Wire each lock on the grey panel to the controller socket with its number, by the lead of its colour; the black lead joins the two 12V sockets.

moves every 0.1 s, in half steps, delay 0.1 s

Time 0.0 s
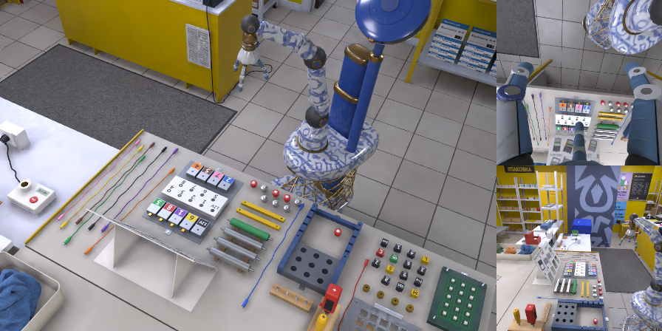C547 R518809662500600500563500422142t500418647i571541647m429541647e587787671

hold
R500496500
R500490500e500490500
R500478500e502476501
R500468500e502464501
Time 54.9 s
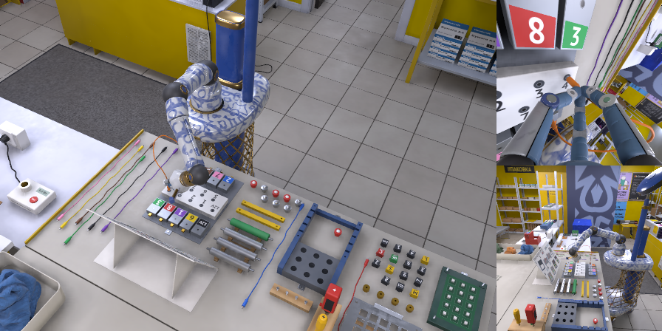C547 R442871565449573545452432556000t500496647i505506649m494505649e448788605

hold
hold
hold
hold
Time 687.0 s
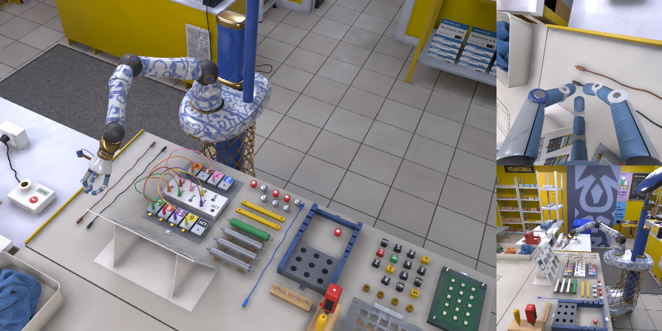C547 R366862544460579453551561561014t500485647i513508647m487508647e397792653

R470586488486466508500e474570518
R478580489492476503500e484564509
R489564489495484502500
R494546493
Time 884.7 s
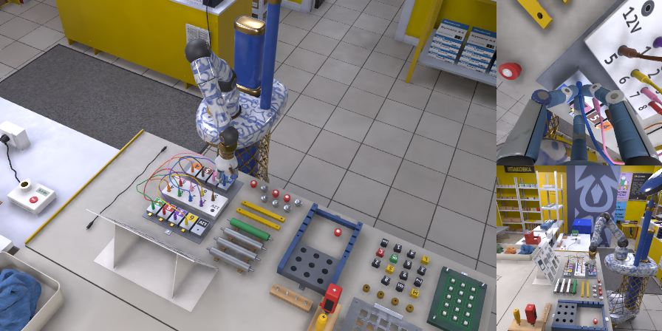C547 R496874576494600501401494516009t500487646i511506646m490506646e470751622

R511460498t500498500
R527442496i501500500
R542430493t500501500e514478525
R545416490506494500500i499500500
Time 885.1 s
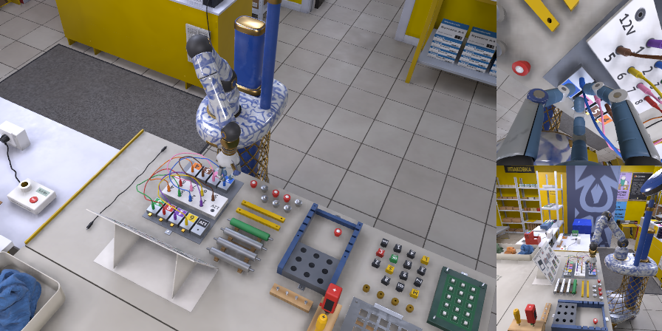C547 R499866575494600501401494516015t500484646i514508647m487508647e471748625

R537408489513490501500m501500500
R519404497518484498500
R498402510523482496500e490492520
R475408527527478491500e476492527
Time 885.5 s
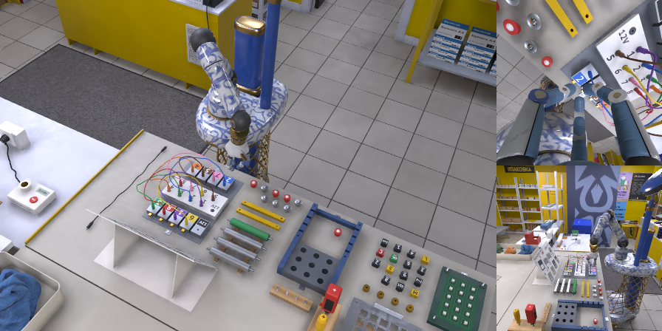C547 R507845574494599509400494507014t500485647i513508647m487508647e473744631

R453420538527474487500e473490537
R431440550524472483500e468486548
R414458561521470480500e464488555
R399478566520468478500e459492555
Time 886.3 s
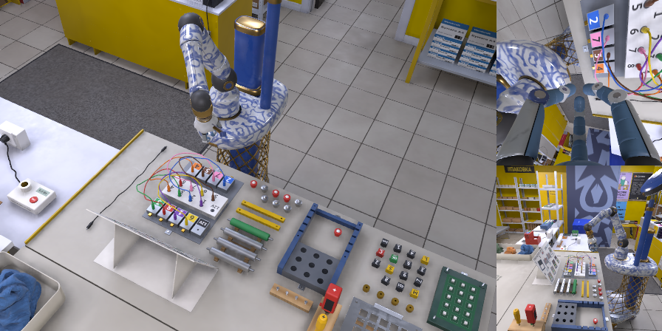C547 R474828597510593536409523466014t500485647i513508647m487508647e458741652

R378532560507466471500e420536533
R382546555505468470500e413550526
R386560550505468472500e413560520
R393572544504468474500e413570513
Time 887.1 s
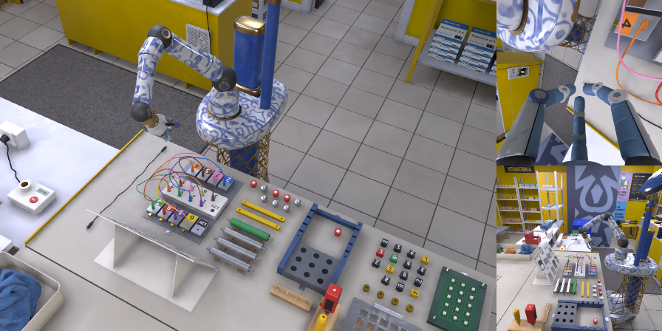C547 R433849616527583548445555437014t500485647i513508647m487508647e428763659

R455594517503486486500
R466586515504488491500e465568486
R474576511503490493500e471562486
R484560509501494496500e480546490
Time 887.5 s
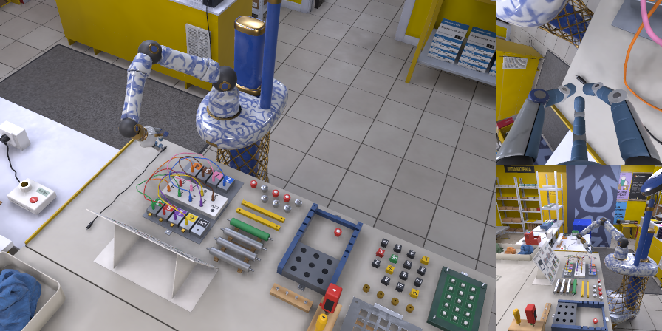C547 R422869620531578554459562433014t500485647i513508647m487508647e417781656

R492548510501498498500
R496538509
R498532510502500501500
R503524510
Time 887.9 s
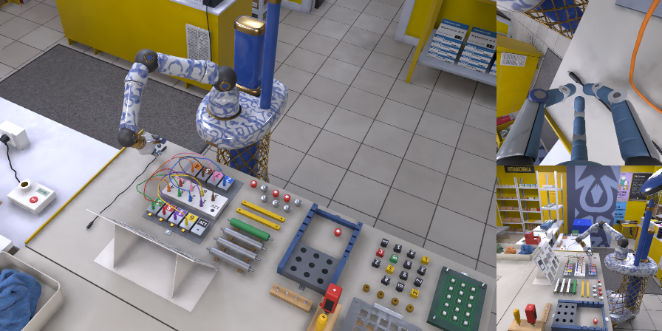C547 R420879622532577555461564433014t500485647i513508647m487508647e415787655

R508514507501500498500
R506506507
R501502503
hold
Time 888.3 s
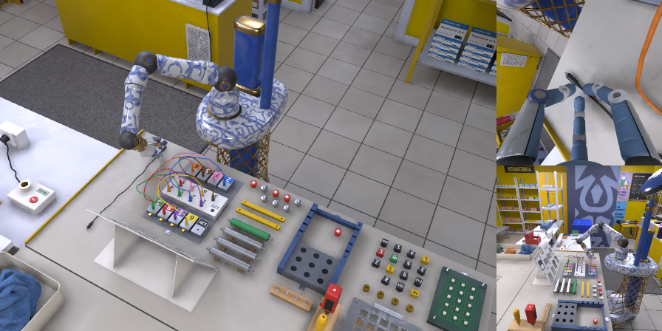C547 R421882624533576556462565434014t500485647i513508647m487508647e415788655

hold
hold
R503502503500498500500
R503504508500496500500
R503506510
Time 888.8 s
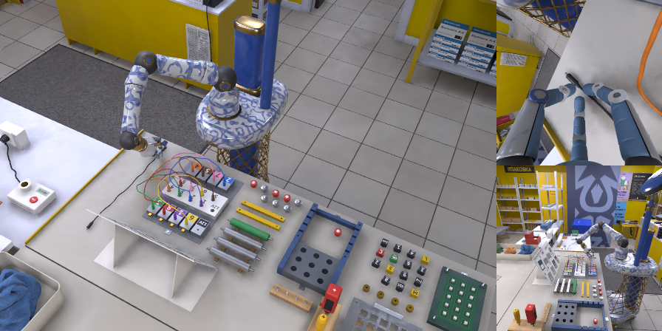C547 R422882624532576556463565433014t500485647i513508647m487508647e415788655

R503508508500498500500
R503508508
R502508505
R501508503
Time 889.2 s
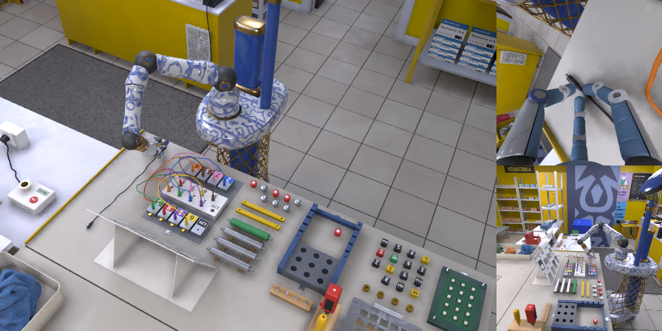C547 R422884626532576556463565433014t500485647i513508647m487508647e414788656

R500508500
R500506500
R500506500
R502506501
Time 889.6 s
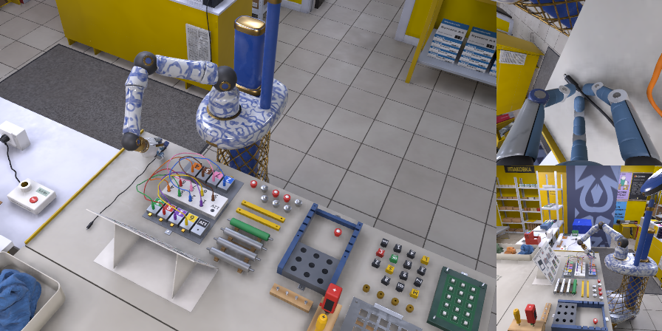C547 R422885626532576556463565433013t500485647i513507647m488507646e414789656

R500498500m499501500
hold
Rm499501501
hold
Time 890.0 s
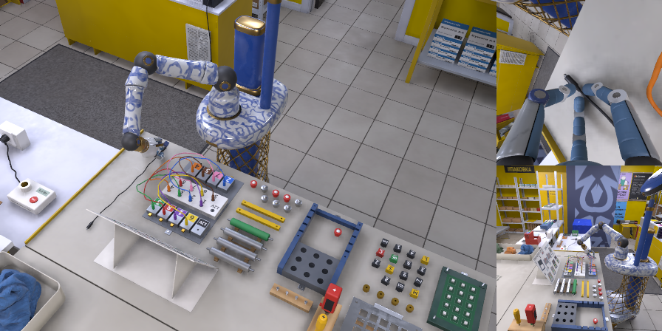C547 R422885626532576556463565433014t500485647i512508647m487507647e414789655

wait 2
R502500501t500505500i496497500m505498500
Rm505497500
R501502498t500505500i496497500m505497500
R501504498t500505500i495497500m505497500
R500506500t500505500i495497500m505497500
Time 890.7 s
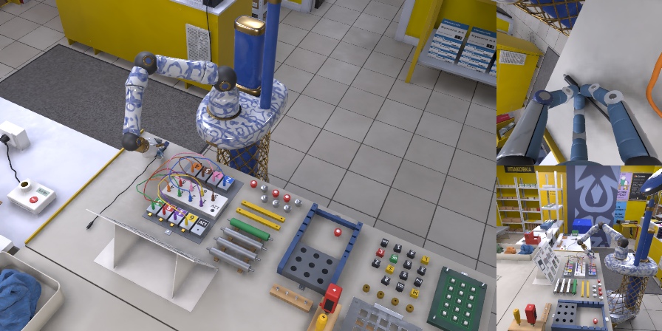C547 R422885626532576556463565433002t500491647i508504647m492504647e414789655

R500506500t500505500i495497500m506497500
Rt500506499i493497499m507497499
R501504503t500508499i492498499
R503496503t500507496i492498496m508498496
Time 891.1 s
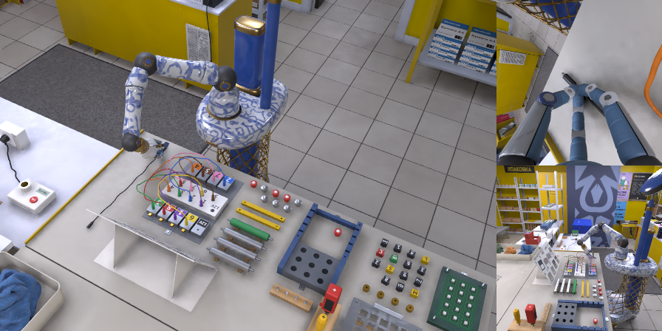C547 R422885625532576556463565433000t500492649i507502649m493502649e414789655

R503486503t500512494i487495493m514494493
R501472503t500516491i481490488m520490488
R500462500t500516492i480489487m521489487
R500458500m520489487
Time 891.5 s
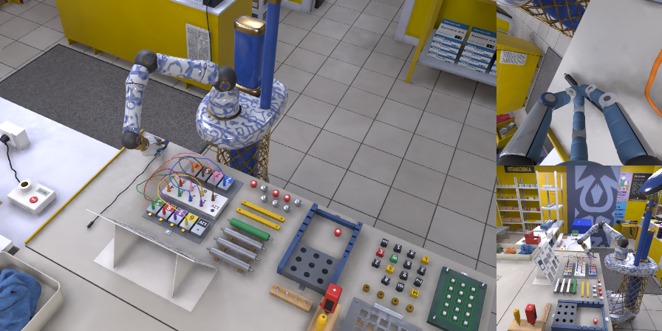C547 R422881626531576556463565433000t500494648i506503649m494503649e415785656

R500460500
R500474500e503488508
hold
hold
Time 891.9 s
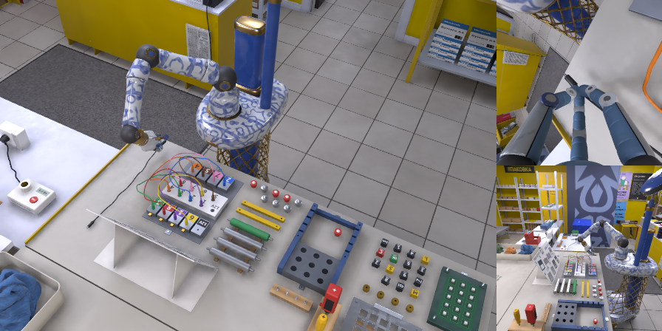C547 R422875626531576556463564433000t500494648i506503649m494503649e416782657

R500500500
hold
hold
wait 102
R499474497497500501500
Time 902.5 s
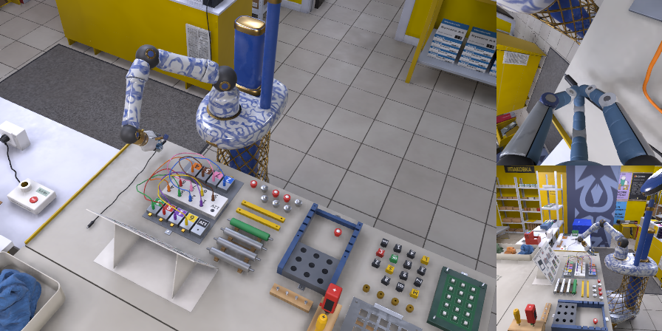C547 R422875626532576556463565433000t500494648i506503649m494503649e416782657

R498448493497500503500
R495424485493500506500e523452513
R491410475493500506500e526450510
R488400465492500510500e533448504
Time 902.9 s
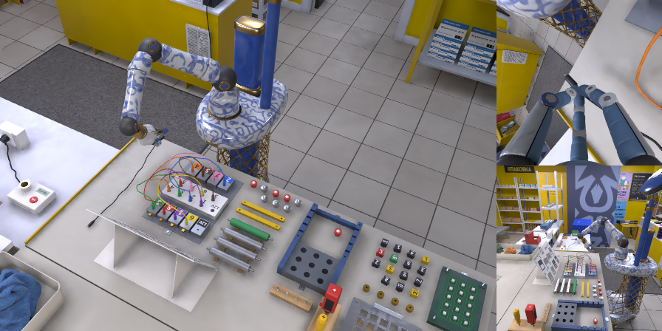C547 R422863623529579554462561431000t500494648i506503649m494503649e419776659

R488396459490502513500e537446499
R491396451489504517500e541446494
R492398443488504521500e541448488
R497402432488506525500e543456478
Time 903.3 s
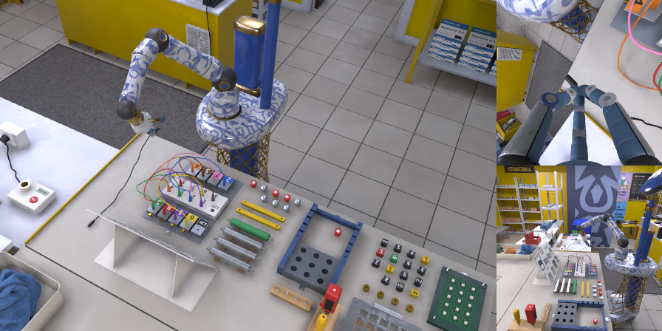C547 R419842614521586547455551427000t500494648i506503649m494503649e427764659

R503406422486508529500e545460468
R511418412486510531500e546466460
R518428404484512535500e543472455
R526444396481516538500
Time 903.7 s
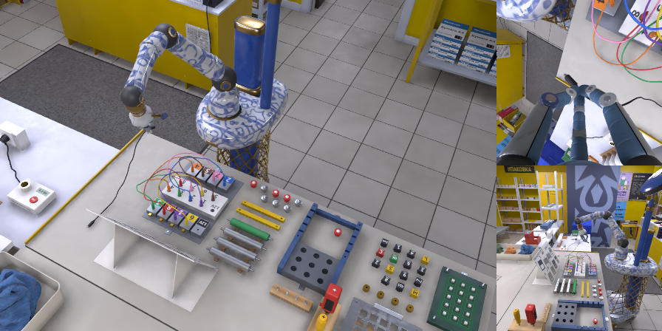C547 R420824597505593537441533426000t500494648i506503649m494503649e436756653

R533454388476518540500
R539468384473522541500
R547480381470524538500
R551494380467526534500e539504440
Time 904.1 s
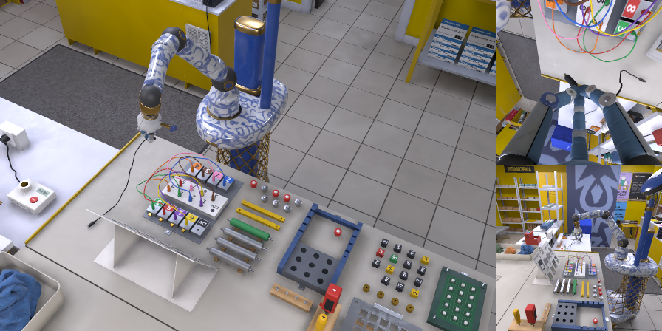C547 R427815570480596521424498435000t500494648i506503649m494503649e448752638

R556506380465526534500e536512437
R558520385464526531500
R565530390464524527500
R570542398465524525500
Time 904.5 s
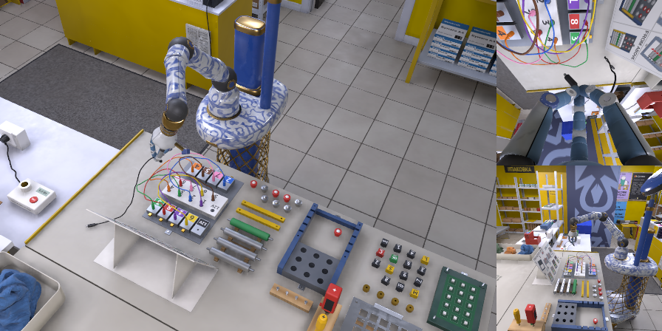C547 R439818546461592504417467454000t500494648i506503649m494503649e456755625

R572554408465522523500e544528438
R571566416468518522500e541536439
R568574426471516519500
R567580438477514515500
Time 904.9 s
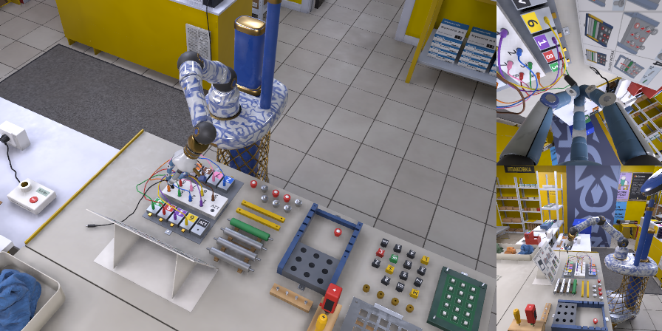C547 R453830528447585492419447476000t500494648i506503649m494503649e465762611

R567584449484512513500
R561584464491510512500
R557582475496508511500
R548578487496504509500e535554460
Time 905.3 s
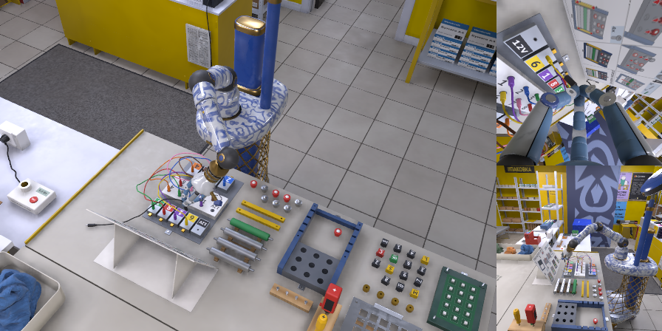C547 R464844520440580490422439486000t500494648i506503649m494503649e474771601

R540572492497502507500
R529564496499502504500
R523554501499502502500
R514544501
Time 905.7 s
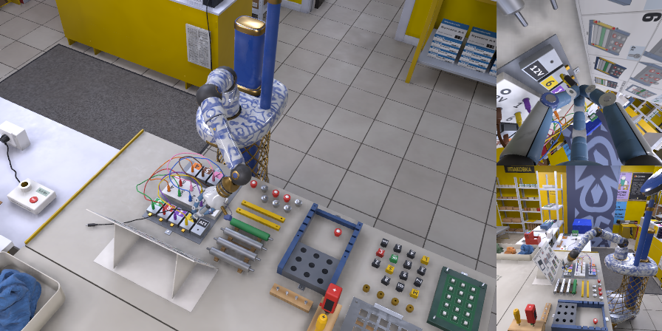C547 R473860518436577491424436489000t500494648i506503649m494503649e481782593

R506532502497500501500
R503524503
R503518503498500499500
R501510503
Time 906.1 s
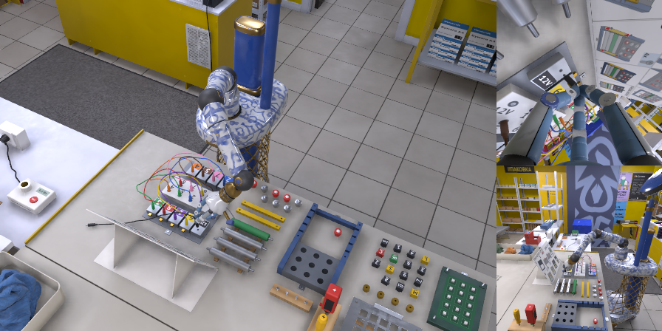C547 R474865518436576490425435490000t500494648i506503649m494503649e482784592

hold
hold
hold
hold
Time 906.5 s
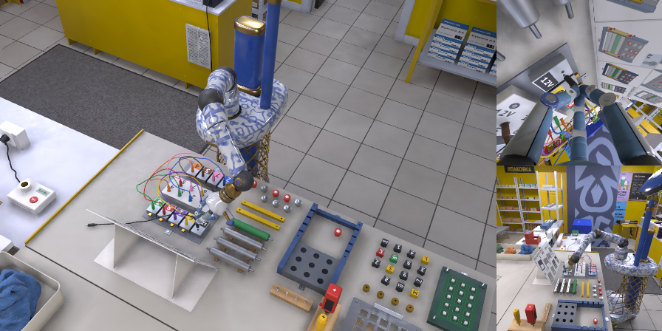C547 R474866519436576490424435490000t500494648i506503649m494503649e482785592

hold
hold
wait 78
R500504500495500502500
R499510502492498503500
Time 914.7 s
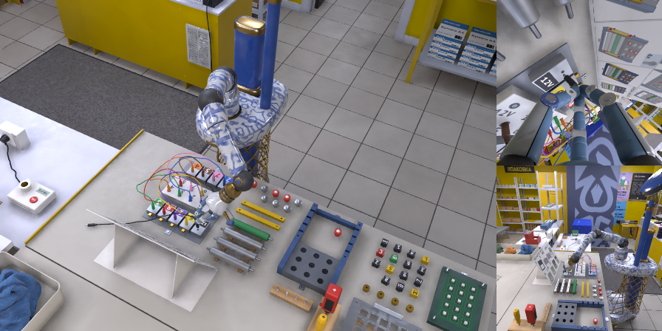C547 R474866519436576489424435490000t500494648i506503649m494503649e482784592

hold
R499502502497500501500
hold
hold
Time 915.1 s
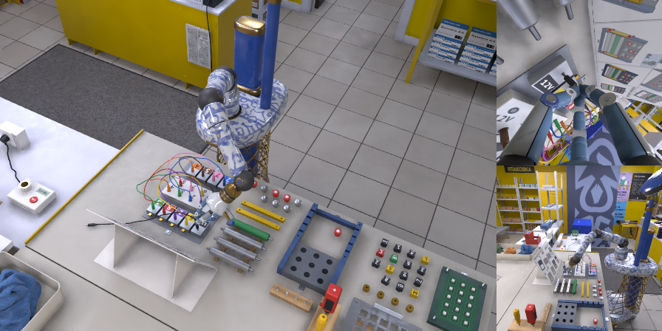C547 R474868519435575486426434492000t500494648i506503649m494503649e482784593

hold
hold
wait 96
R503500499
hold
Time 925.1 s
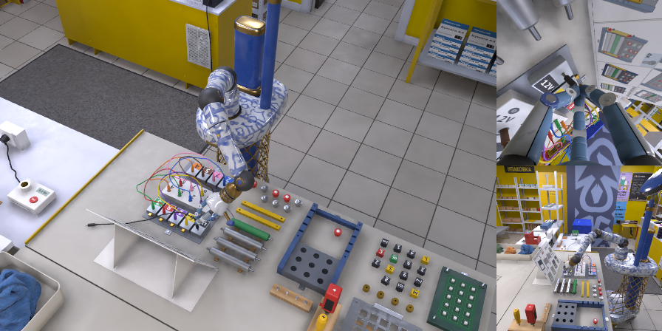C547 R474868519435575486426434492000t500494648i506503649m494503649e482784593

hold
R500502500
hold
R500502500
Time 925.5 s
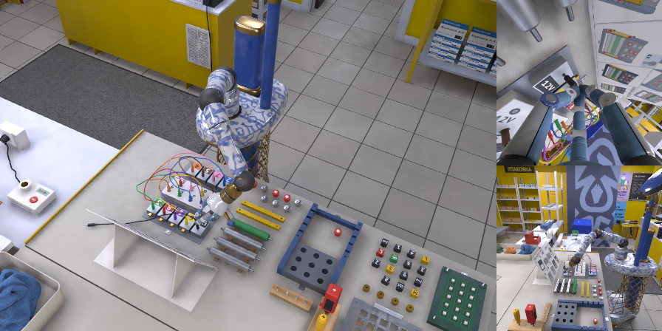C547 R474868519435575486426434492000t500494648i506503649m494503649e482784592

hold
R500502500
R500502500
R500504500
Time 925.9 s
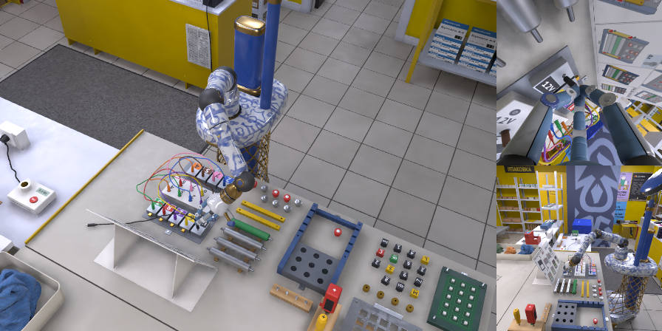C547 R474868518435575486426434492000t500494648i506504649m494504649e482785592

R499504502
R499504502
R500498500
Rt500515492
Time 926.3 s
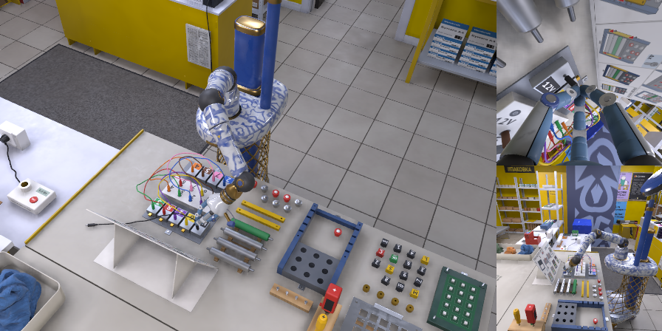C547 R474869519435575486426434492000t500495648i506504649m494504649e482785592

hold
hold
hold
hold
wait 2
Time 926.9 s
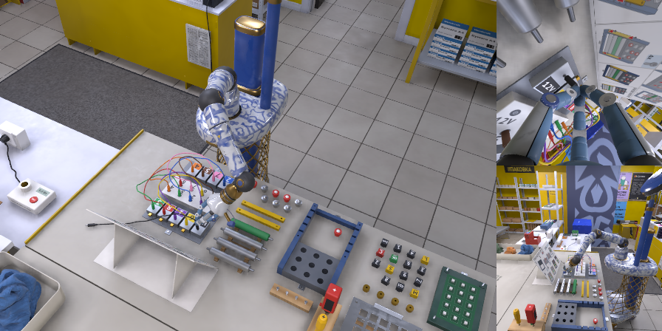C547 R474868519435575486426434492000t500495648i506504649m494504649e482785592

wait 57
R499502502
R501504503
R501508503
R502510501
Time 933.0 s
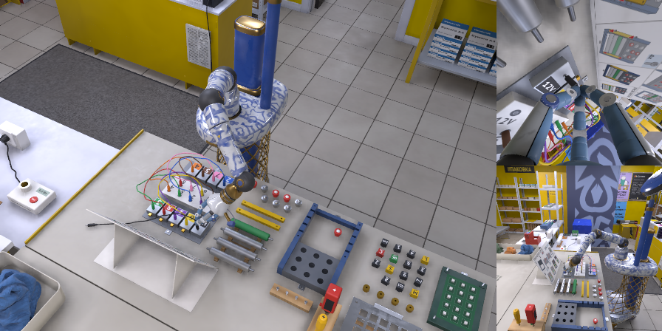C547 R474869519435574486426433492000t500495648i506504649m494504649e482785592

R502512501
R502512501
Rt500512494i484489490m516489489
Rt500509496i488491493m513491493
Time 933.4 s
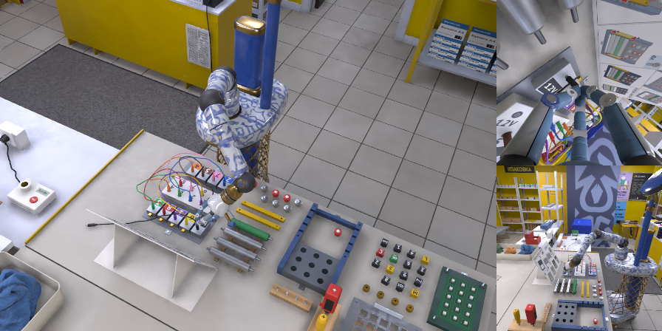C547 R475870519434574486426433492000t500496648i506505649m494505650e483785592

Rm513491492
hold
Rt500509495m513490492
hold
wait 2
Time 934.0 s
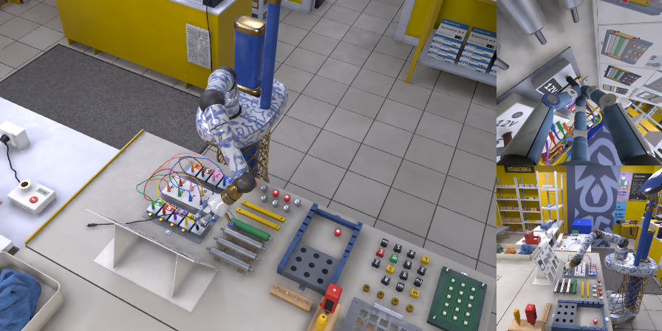C547 R475870519434574486426433492000t500496648i506506649m494506650e483785592

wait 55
R500508500
R500510500
R502510501
R502510501
hold
R500510500
hold
